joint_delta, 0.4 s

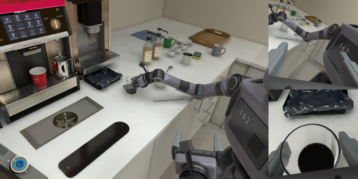R joints 13 46 7 99 -163 66 34, 534 -559 965, 72 -43 -55, -52 -85 -2, 94. L joints 58 33 -32 95 -41 81 -37, 390 83 1199, -40 -91 -7, -89 37 26, 94. Torso joints 389. Camera 641 455 1629, -11 -81 -57, -99 9 7

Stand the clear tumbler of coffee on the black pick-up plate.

R500500500500500500500460
